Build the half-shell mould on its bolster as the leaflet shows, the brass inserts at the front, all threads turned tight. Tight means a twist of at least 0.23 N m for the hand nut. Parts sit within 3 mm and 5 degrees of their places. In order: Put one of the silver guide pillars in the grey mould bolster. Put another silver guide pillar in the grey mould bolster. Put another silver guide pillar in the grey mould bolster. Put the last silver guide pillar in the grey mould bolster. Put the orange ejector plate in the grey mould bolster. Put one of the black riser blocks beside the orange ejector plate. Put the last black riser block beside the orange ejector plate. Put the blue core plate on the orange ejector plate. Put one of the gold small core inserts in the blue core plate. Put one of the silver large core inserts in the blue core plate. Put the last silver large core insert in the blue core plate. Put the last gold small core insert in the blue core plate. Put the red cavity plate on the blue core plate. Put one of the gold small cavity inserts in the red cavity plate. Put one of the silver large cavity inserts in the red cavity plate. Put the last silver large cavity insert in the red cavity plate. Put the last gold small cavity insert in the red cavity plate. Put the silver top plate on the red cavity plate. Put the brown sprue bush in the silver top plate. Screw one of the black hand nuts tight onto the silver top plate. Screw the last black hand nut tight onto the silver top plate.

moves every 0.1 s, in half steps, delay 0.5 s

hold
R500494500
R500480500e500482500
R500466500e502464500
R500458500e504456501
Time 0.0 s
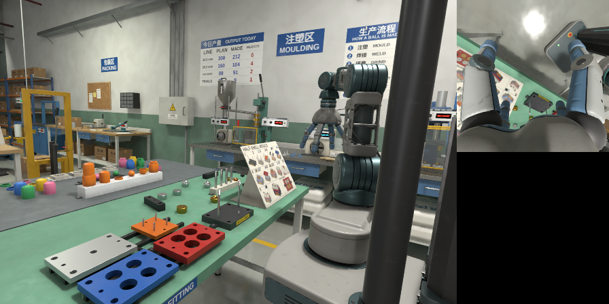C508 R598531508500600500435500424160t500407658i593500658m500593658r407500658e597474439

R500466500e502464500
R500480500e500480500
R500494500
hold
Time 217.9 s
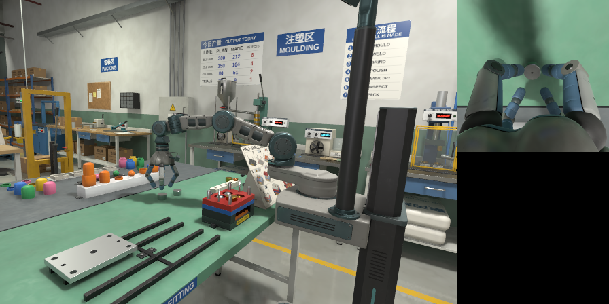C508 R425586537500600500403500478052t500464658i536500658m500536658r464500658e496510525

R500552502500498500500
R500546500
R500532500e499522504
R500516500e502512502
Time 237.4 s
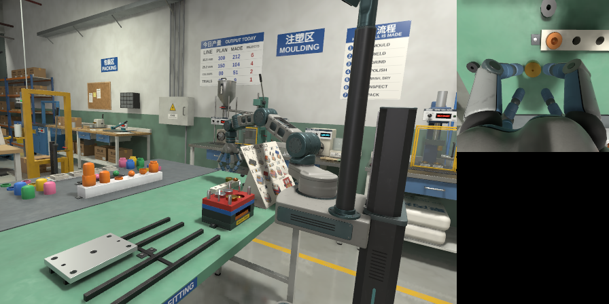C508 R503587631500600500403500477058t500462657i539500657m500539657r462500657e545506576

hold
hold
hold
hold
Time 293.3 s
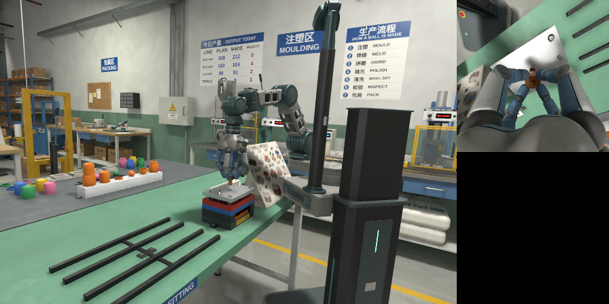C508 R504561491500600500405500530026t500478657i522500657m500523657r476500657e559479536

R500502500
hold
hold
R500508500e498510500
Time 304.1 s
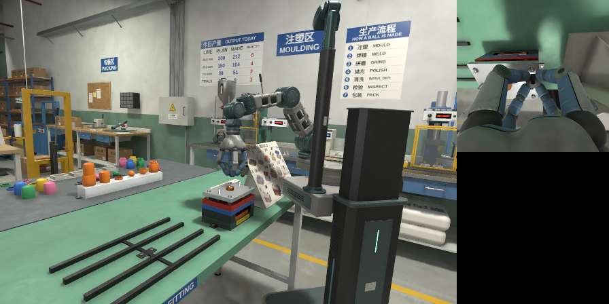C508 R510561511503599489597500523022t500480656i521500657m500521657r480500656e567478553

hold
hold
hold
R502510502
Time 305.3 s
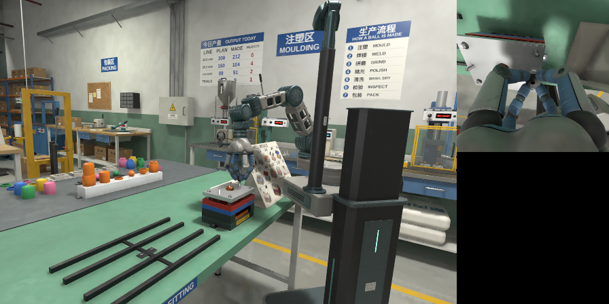C508 R514566507504599489595500531022t500480656i521500656m500521657r480500656e569478552

R500512500
R502512500500506502500
R502508500500544502500
R502502500500586500500
R504502501500608500500
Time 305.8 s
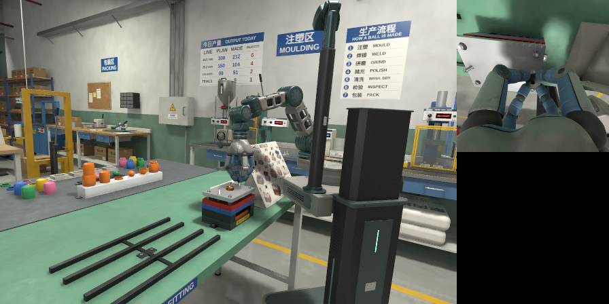C508 R514567507504599489595500531022t500480656i521500656m500521657r480500656e568479551

R504502501500612500500
R504502499500612500500
R502502498500612500500e520502491
R502500498500612500500
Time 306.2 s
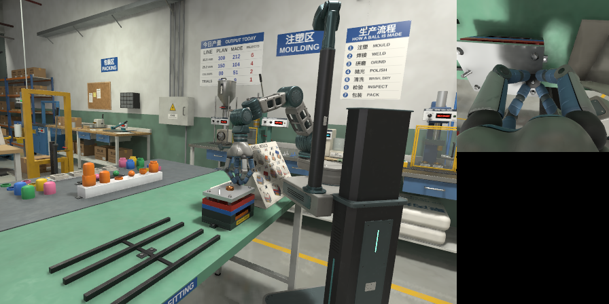C508 R514569507501599488599500511022t500480656i520500656m500521657r479500656e570478552

R502500498500614500500
R502502498500614500500
R502502498500612500500
R500502498500612500500
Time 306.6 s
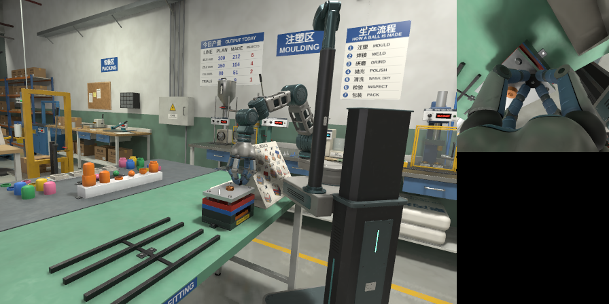C508 R514569507491599492571500429022t500480656i520500656m500520657r479500656e575477551

R500502498500612500500
R500502498500612500500e491520478
R500502498500612500500
R500502498500612500500
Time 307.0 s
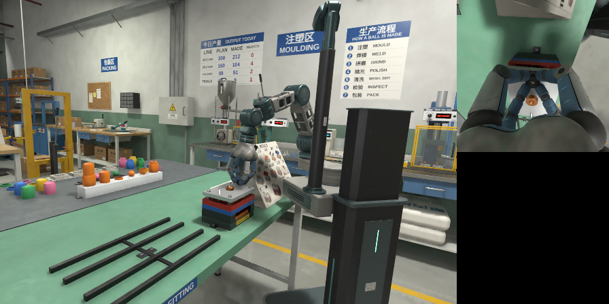C508 R515569507488599500497500400022t500480656i520500656m500521657r479500656e575477547

R498502498500612500500
R498500500500612500500
R498500500500612500500
R498502500500612500500e483532495
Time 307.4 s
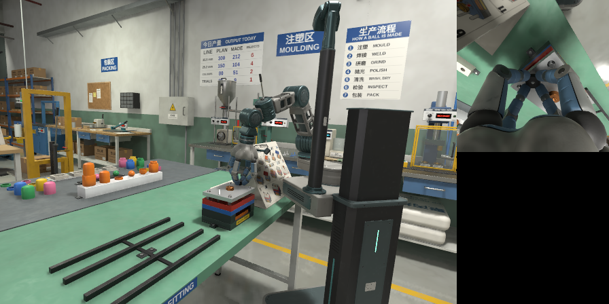C508 R514569507492599509426500433022t500480656i520500656m500521657r479500656e573481543

R500502500500612500500
R500502500498612500500
R500502502498612500500
R500500502500612500500
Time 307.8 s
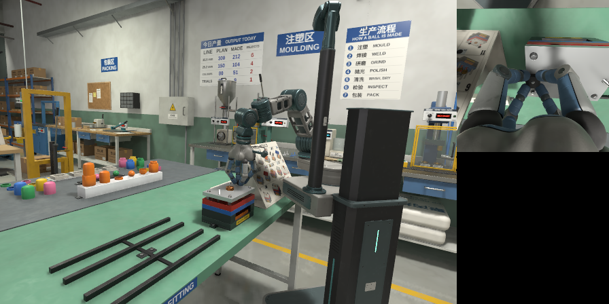C508 R514569506499599512400500497022t500480656i520500656m500521657r479500656e569485540

R500502502500612500500
R500502502498614500500
R500502502498614500500
R502502502498614500500
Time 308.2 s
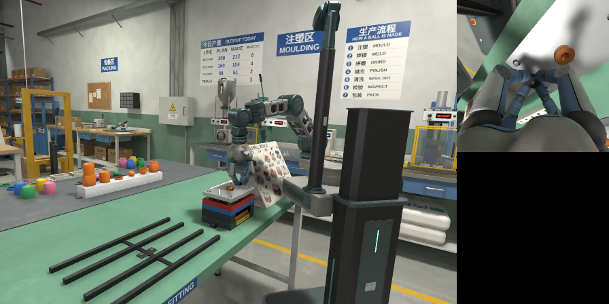C508 R514569506508599509428500570022t500480656i520500656m500521657r479500656e566491542

R502502502498606500500
R502500502498568500500
hold
Rt500517492i471501482m500469480r529501482
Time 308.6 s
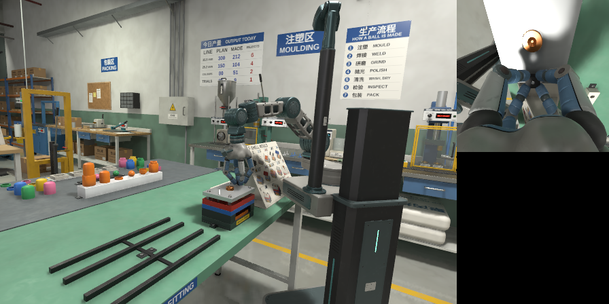C508 R514569507512599499511500599022t500480656i520500656m500521657r479500656e564490547

R500502500500500500500
hold
hold
R502502498502492502500t500509496i485501492m500483491r515501492e505508495
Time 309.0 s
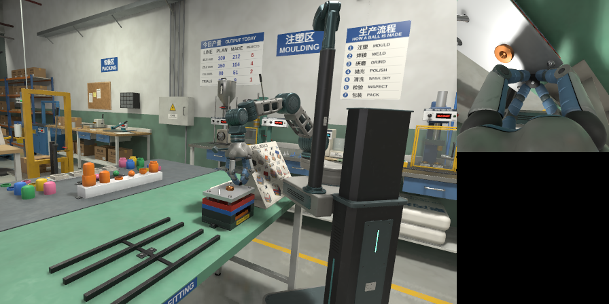C508 R514569507510599493557500582022t500480656i520500656m500520657r479500656e566486550

R502502498503478505500t500500499i501500500m500499500r501500500
R502502498505446507500t500498500i502500500m500502500r498500500
R500502498503412509500t500496500i503500500m500504500r496500500
R500500498501394508500t500494500i506500500m500508500r493500500
R502498498500392510500t500493501i507500501m500508500r493500501
R502500500498392510500i505500501m500505500
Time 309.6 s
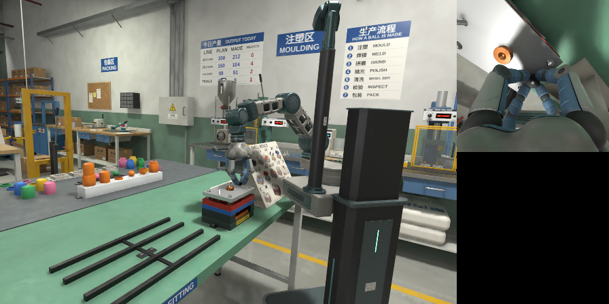C508 R514569507509599495552500585023t500479656i522500656m500521657r479500656e567487549

R502500500499390508500t500498501e520494499
R500500502499390506500
R500500500500390502500
R500500498500392500500
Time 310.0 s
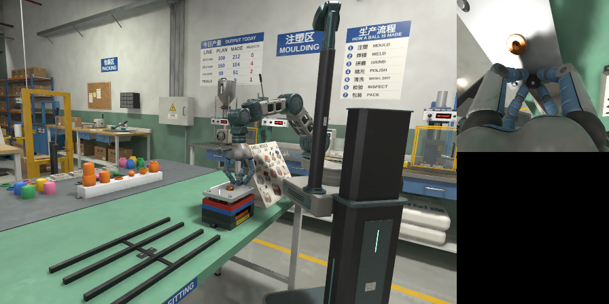C508 R514569507505600500496501600034t500474656i526500656m500526657r474500657e569487546

R500500500500392500500
R500498500500392500500
R500498500500390500500e498502500
R500500500500390500500
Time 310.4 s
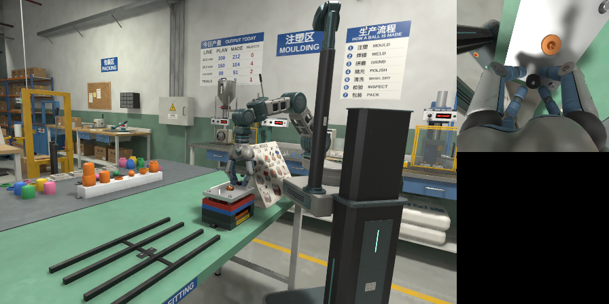C508 R515569507500600500420500561040t500470657i529500657m500530657r471500657e572485546

R502500500500392500500
R500500500502392500500
R500500500502392500500
R500500500500392500500
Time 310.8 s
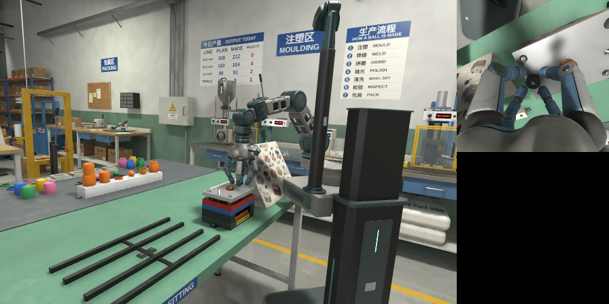C508 R514569507500600500400500497040t500470657i529500657m500530657r471500657e571484546

R500500500500392500500
R500500500500390500500e500500500
R500500500502392500500
R502500500502392500500
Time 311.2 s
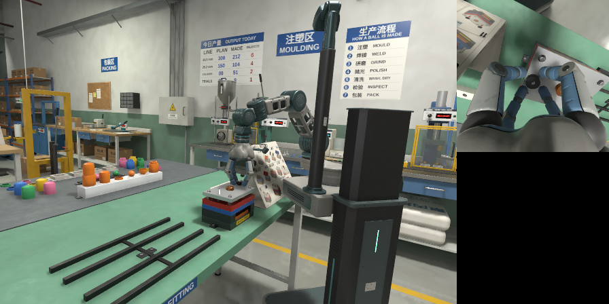C508 R514569507500600500431500427040t500470657i529500657m500530657r471500657e571483546

R500500498500392500500
R498498500500392500500
R500498502500392500500
R502500500500390500500e502502500
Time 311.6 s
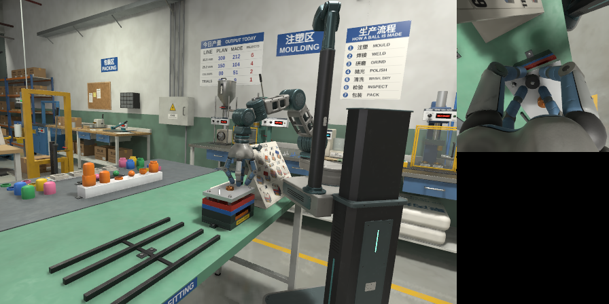C508 R514569507500600500511500401040t500470657i529500657m500530657r471500657e571482547

R502502500500390500500
R502500500500392500500
R500500500500396500500
R498500500500420500500
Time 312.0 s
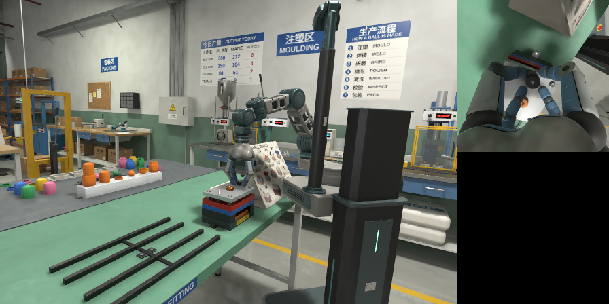C508 R514569507500600500571500430040t500470657i529500657m500530657r471500657e570481547

R500500500500446500500
R500498500500462502500
R500498500500466502500
R500500500500470500500e488476498
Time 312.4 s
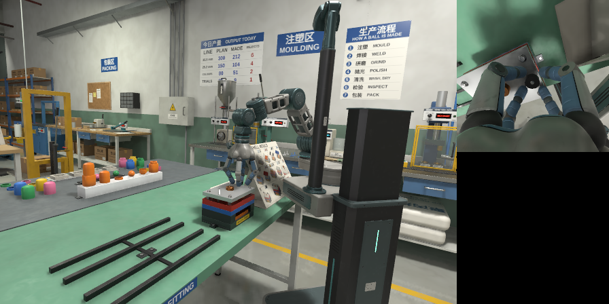C508 R514569507500600500600500509040t500470657i529500657m500530657r471500657e570481547

R500500500500482500500
R500502498e492484497
Re494492497
hold
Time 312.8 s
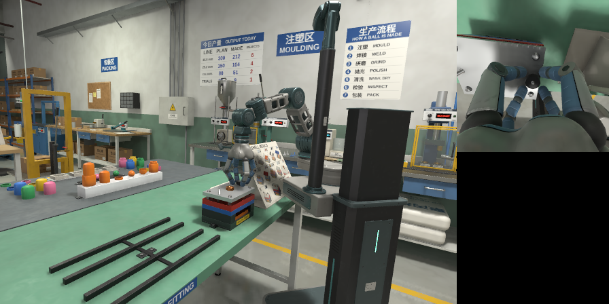C508 R514569507500600500592500539040t500470657i529500657m500530657r471500657e570480547

hold
hold
hold
R500500500500508500500t500506500i495500500m500495500r506500500
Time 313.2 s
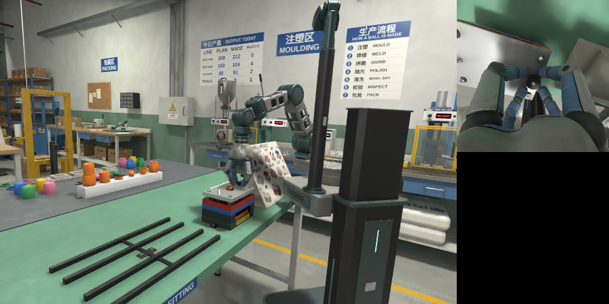C508 R515569507500600500587500549040t500470657i529500657m500530657r471500657e568476546

R500500502500522500500t500512500i489500500m500489500r512500500
R500500502500554500500i489500500m500489500
R500500500500588500500t500503498i495500498m500496498r505500498
R500500500500606500500t500508495i487500493m500488494r513500493
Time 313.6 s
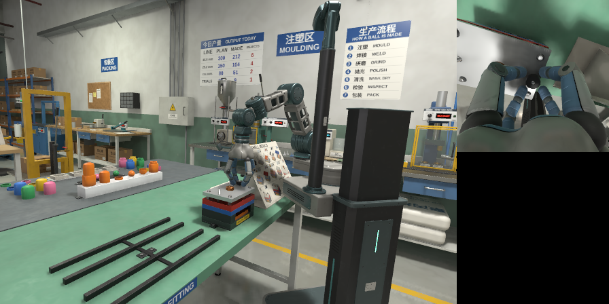C508 R515569506500600500587500549040t500470657i529500657m500530657r471500657e568476546

R500500502500608500500t500516491i477500486m500478487r524500486
R500498502500608500500t500519489i471500482m500473483r529500481
R502498502500610500500
R502496500500610500500t500518490m500473484
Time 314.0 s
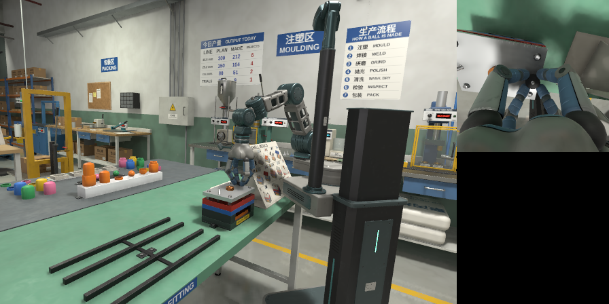C508 R514569507500600500597500524024t500479658i522500658m500522658r479500658e568476546

R502496500500610500500e504508501
R502496500500610500500
R502496500500610500500
R502496500500608500500
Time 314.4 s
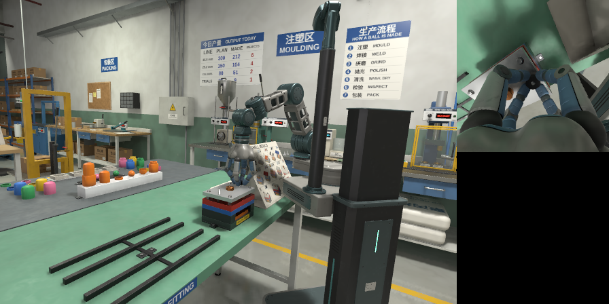C508 R514570507500600500586500449021t500480656i520500656m500520656r480500656e568476546

R502496500500608500500
R502496500500610500500
R502496500500610500500
R502496500500608500500
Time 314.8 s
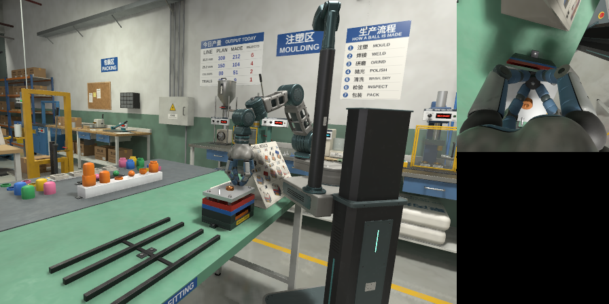C508 R514570507500600500515500401021t500480656i520500656m500520656r480500656e568477546

R502496500500608500500
R500496500500610500500
R500496500500610500500
R500496500500610502500
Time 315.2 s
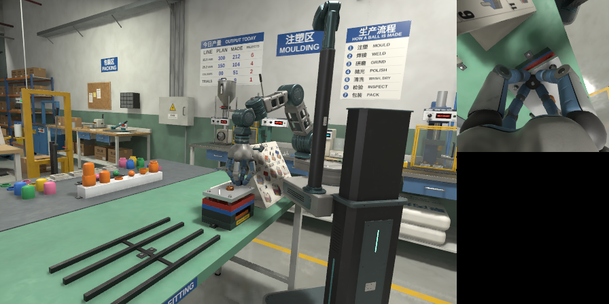C508 R514570507500600500449500414021t500480656i520500656m500520656r480500656e568477546

R500496500500608502500e504506501
R500496500500608500500
R500496500498610500500
R500496500500610500500
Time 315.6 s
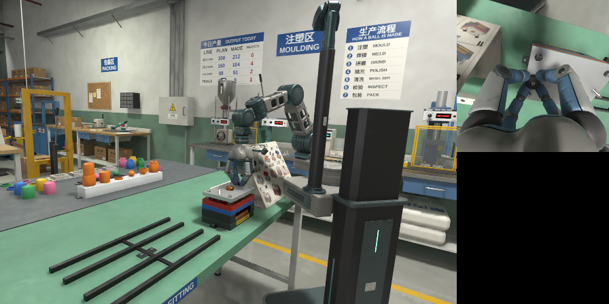C508 R514570507500600501403501475021t500480656i521500656m500520656r480500656e568477546

R500496500500610502500
R500496500500610502500
R500496502500610502500
R500496502500608500500
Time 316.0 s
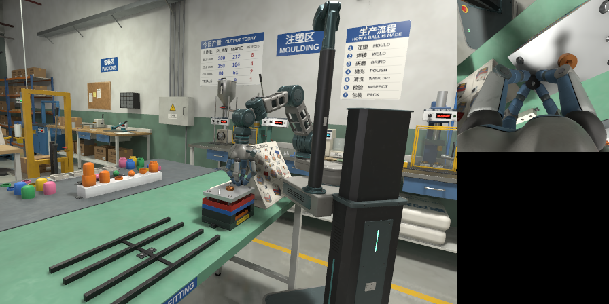C508 R514570507501600501413500550021t500480656i520500656m500520656r480500656e568478546

R500496500500608500500
R500496502500610500500e502508500
R500496500500604500500
R500496502500566500500
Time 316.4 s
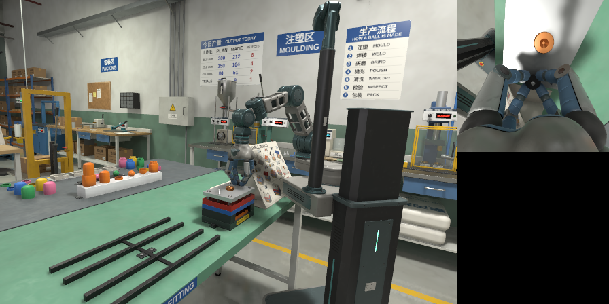C508 R514570507500600500474500597021t500480656i521500656m500520656r480500656e568478546

R500496502500526500500
hold
Rt500517491i472499483r529499482
Ri472499483r529499482
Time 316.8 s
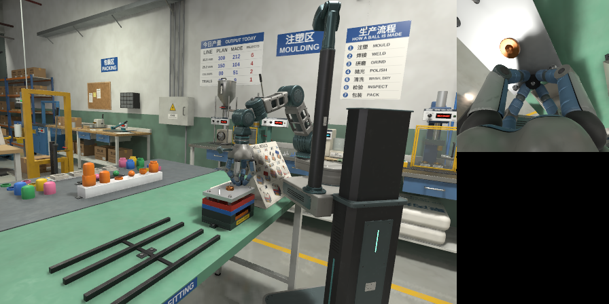C508 R514570507500600500550499587021t500480656i520500656m500520656r480500656e569479546

R502496502500494500500t500509496i485499492m500486493r515499492
R500496502500488500500t500501500i500500499m500501500r499500500
R500496502500462500500t500498500i502500500m500502500r498500500
R502496500500424500500t500496500i504500500m500504500r496500500
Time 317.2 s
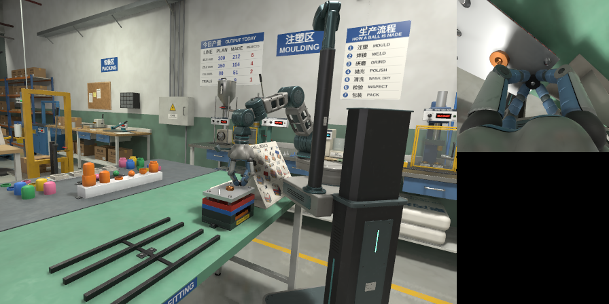C508 R514570507501600500566499575021t500480656i520500656m500520656r480500656e569479546

R502498500500396500500t500494500i506500501m500506500r494500500
R502500500500386500500t500493500i508500501m500507501r493500500
R500502500500384500500t500495501i506500501m500505501
R500502500500384500500i503500501
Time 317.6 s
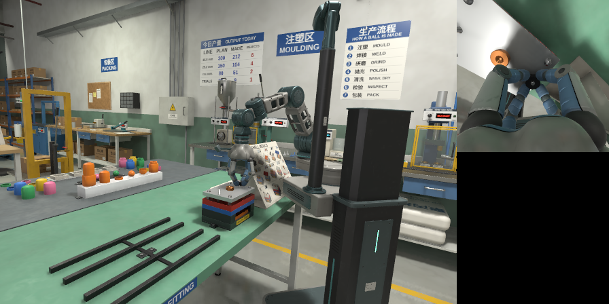C508 R514570507500600500551500586026t500478657i522500656m500523656r477500657e569479546

R500500500500384500500
R500500500500384500500
R500500500500384500500e500504500
R500500500500384500500
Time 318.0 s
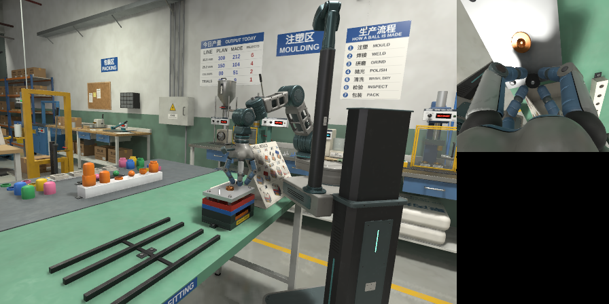C508 R514570507500600500483500599039t500471657i529500657m500529657r471500657e569478546

R502498500500384500500
R500498500500386500500
R500500500502386500500
R500500500502384500500
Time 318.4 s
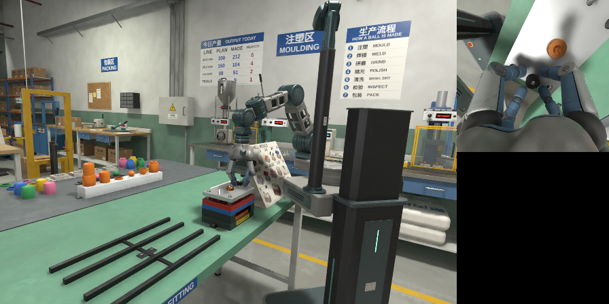C508 R514570507500600500410500544040t500470657i530500658m500529657r470500657e568478546

R502500500500384500500
R500500500500386498500
R500500500500386500500
R500500500500384500500
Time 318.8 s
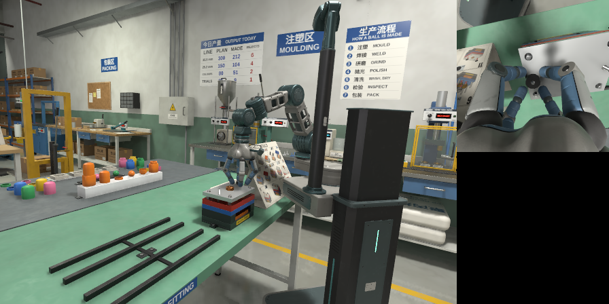C508 R514570507500600500407500464040t500470657i530500658m500529657r470500657e568477547

R502498500500384500500
R500500500502384500500
R500500500502384500500e504506499
R500500500500386500500
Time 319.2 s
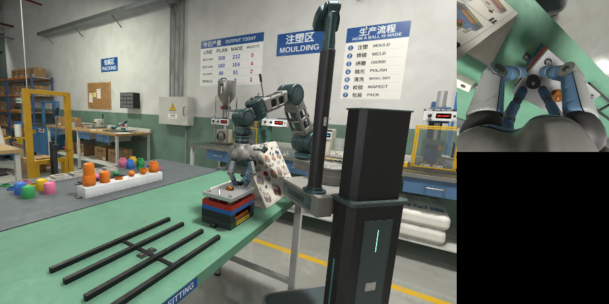C508 R514570507500600500453500412040t500470657i530500658m500529657r470500657e568477546

R502500500500386500500
R500500500500384500500
R500500500500384500500
R500498500500386500500
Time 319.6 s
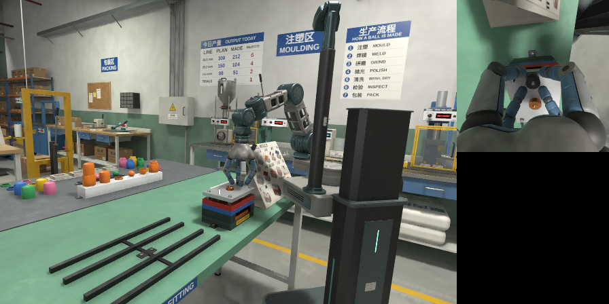C508 R514570507500600500534500406040t500470657i530500658m500529657r470500657e568477546

R500498500500386500500
R500500500500384500500
R500500502500408500500
R500500500500454500500
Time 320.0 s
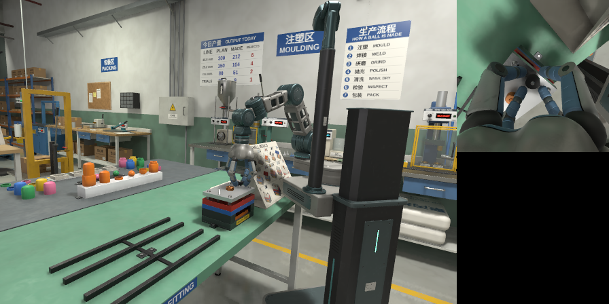C508 R514570507500600500592500461040t500470657i530500658m500529657r470500657e568477546

hold
hold
hold
R502500500500508500500t500512500i487500500m500489501r511500501
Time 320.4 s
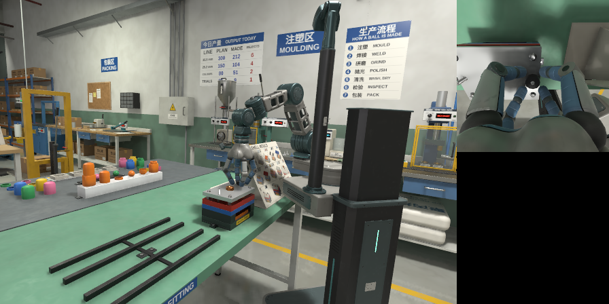C508 R514570507500600500593499536040t500470657i530500658m500529657r470500657e567476546

R500500500500522500500
R500500500500556500500t500508500i494500499m500490500r511500500
R500500500500592500500t500499499i498500499m500499499r503500499
R502500500500612500500t500508496i488500494m500488494r510500495
R500500500500616502500t500514493i479500489m500480489r518500490e504506501
